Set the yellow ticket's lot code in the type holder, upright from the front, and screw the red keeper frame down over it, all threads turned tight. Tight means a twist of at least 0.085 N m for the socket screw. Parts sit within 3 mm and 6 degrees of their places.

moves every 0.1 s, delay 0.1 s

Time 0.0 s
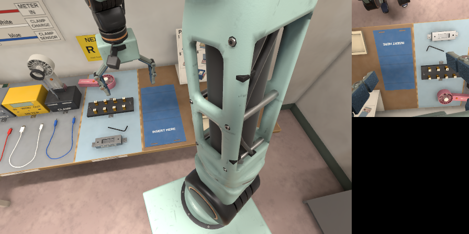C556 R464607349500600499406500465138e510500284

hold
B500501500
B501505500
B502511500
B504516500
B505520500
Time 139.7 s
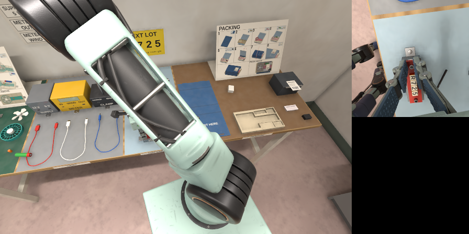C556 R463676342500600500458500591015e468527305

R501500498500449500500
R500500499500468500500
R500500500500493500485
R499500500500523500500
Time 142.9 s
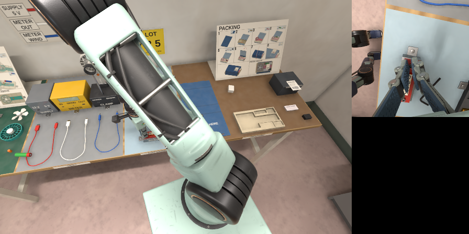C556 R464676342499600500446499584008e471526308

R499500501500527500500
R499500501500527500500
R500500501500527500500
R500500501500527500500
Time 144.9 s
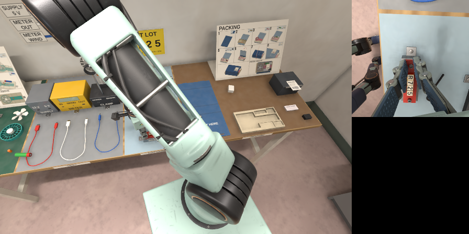C556 R464676342499600500447500585015e470526307

R500500500500473500500
R500500500500491500500
R499500500500499500500
R499500500500502500500
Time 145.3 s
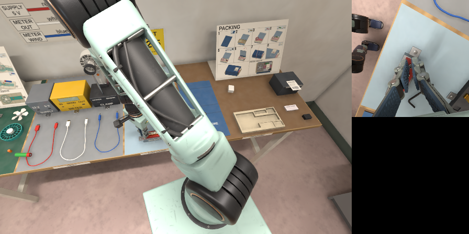C556 R464676342499600500422499563008e474525310

R499500501500512500500
R499500501500522500500
R499500501500526500500
R499500501500527500500
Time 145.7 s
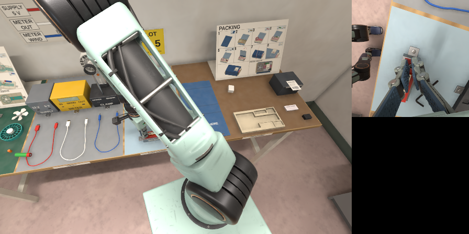C556 R464676342500600500438500578008e472525308

R499500501500527501500e490503492
R500500501500526501500
R500500501500527500500
R500500501500527499500
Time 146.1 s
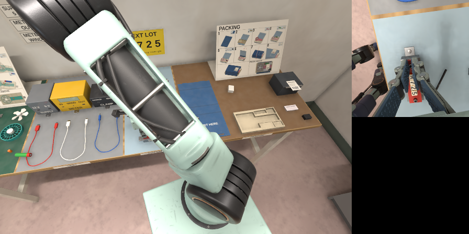C556 R464676343499600500475500597008e468527305

R500500501500526499500
R500500501500527500500
R501500501500526500500
R501500501500526500500
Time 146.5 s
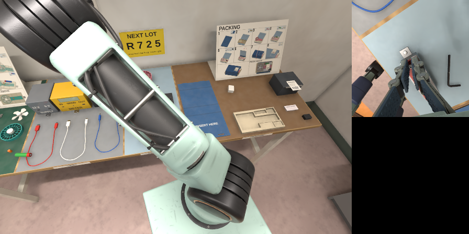C556 R464676343499600500516500599008e464529302

R501500501500527500500
R501500501500525500500
R501500500500515500500
hold
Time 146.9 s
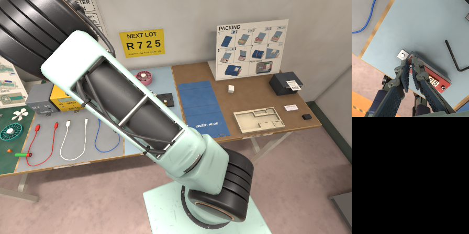C556 R464676344499600500551501586008e461531299

hold
R500500499500480499510
R500500498500460499507
R500501498500453500500
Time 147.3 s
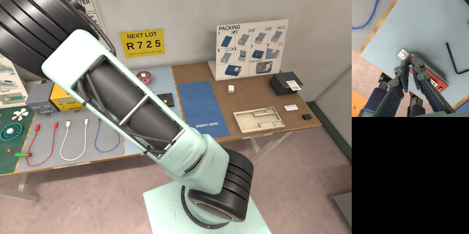C556 R464676343500600500534500594014e462530299

R499500499501453500500
R500500498501453500500
R500500498500453500500
R501500499500452500500
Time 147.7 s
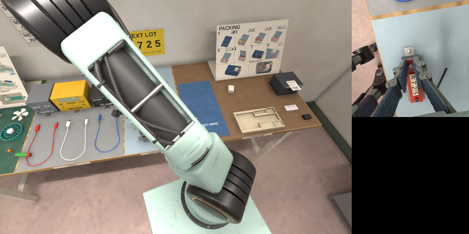C556 R464676342500600500463500593015e468527305

R501500500500456500485
R500500500500473500500
hold
hold
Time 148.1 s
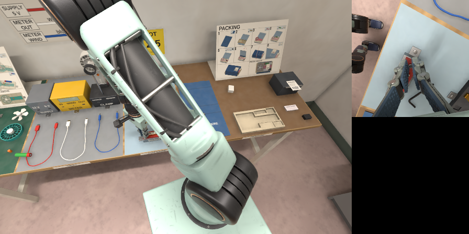C556 R464677342500600500422500563009e473525309

hold
hold
R499499500500502500500
R499499500500511500500
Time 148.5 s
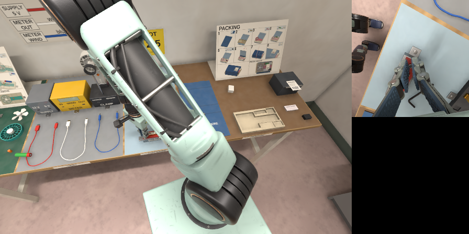C556 R464677342500600500422500563008e473525309

R499499501500522501500
R499499501500527501500
R499500501500528500500
R499500501500527500500
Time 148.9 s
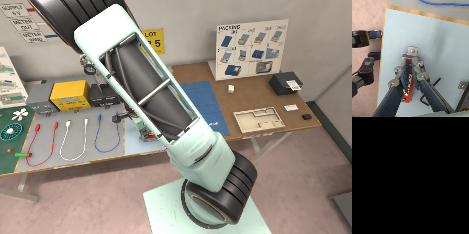C556 R464677342499600500442500581008e471526308

R499500501500527500500
R499500501500526500500
R499500501500527500500
R499500501500526500500
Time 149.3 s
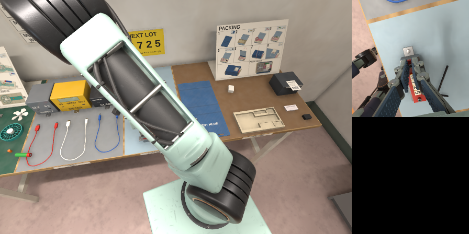C556 R464677343499600500485500599008e467527304

R500500501500526500500
R500500501500527500500
R500500501500527500500
R501500501500527500500
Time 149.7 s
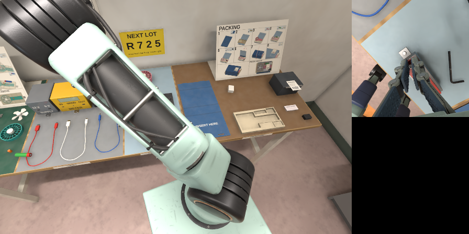C556 R464676343499600500526501597008e464529301

R501500501500525500500
R500500500500515500500
R500500500
hold
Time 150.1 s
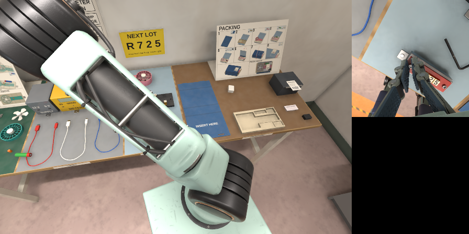C556 R464676344499600500552501585008e461531299

hold
R500500499500480500510
R500500498501460500507
R500500498501453500500e512493509
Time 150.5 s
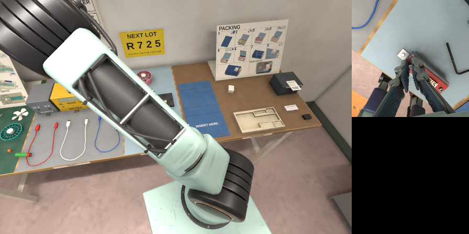C556 R464676344499600500534500594010e462530300

R499500499500452500500
R500500499500453500500
R501500499500454500500
R501500498501453500500
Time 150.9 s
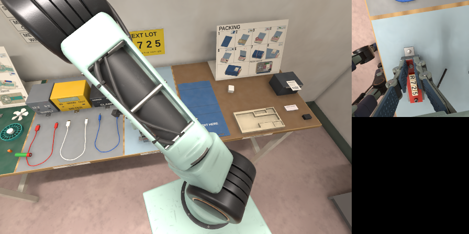C556 R464676343499600500463500593015e467527304

R500500498501456500485
R500500500500474500500
R500500500499491500500
hold
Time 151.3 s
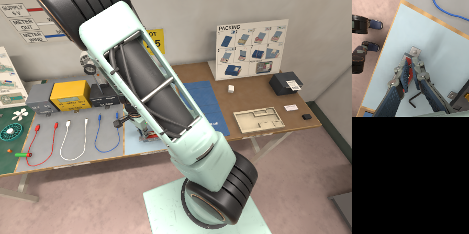C556 R464676342499600500422499563009e473525309

R500500500500500500500
hold
R499500501500502500500
R499500501500512500500
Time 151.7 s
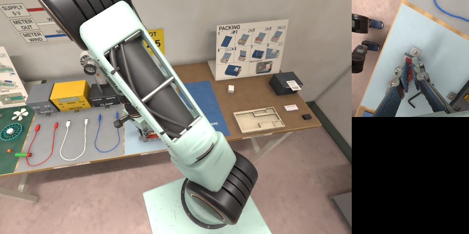C556 R464677342499600500422500563008e473525309

R499500501500522500500
R499500501500526500500
R499500501500527500500
R499500501500527500500
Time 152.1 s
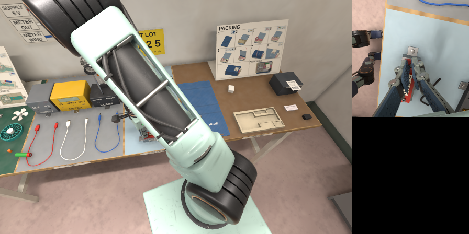C556 R464676342500600499446500584008e470526307

R499500501500527500500
R500500501500527500500
R500500501501526500500
R500500500500491500500
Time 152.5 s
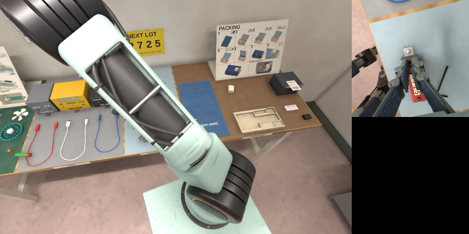C556 R464676343500600499479501598008e467528304

hold
hold
R500500500500499500500
hold
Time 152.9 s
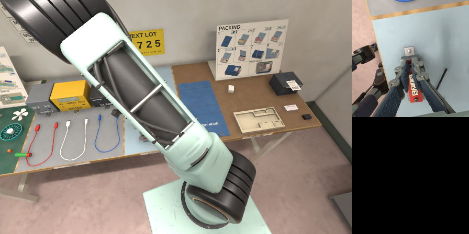C556 R464676343500600499471501596008e467527304

R500500500500502500500
R500501500501507500500
R500501501501509500500
R500501501500506500500
